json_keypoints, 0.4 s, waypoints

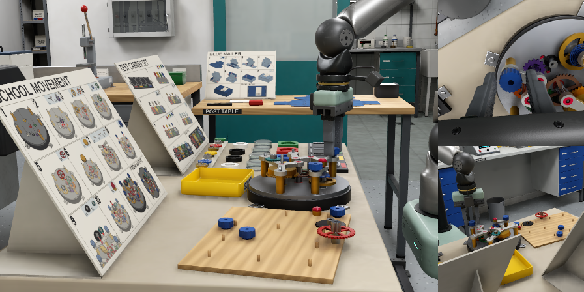R 323 149 91, 0 0 -100, 40 92 0, 34. Base. Camera 411 1383 337, 12 -97 -19, -99 -12 -2
{"arm": {"points": [322.7, 148.7, 211.1, 312.1, 124.3, 91.0, 333.5, 173.6, 91.1]}, "base": [0.0, 0.0, 0.000]}

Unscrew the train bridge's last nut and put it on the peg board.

{"arm": {"points": [322.5, 148.8, 210.8, 296.6, 142.9, 90.8, 349.0, 154.8, 90.9]}, "base": [0.0, -0.1, 0.000]}
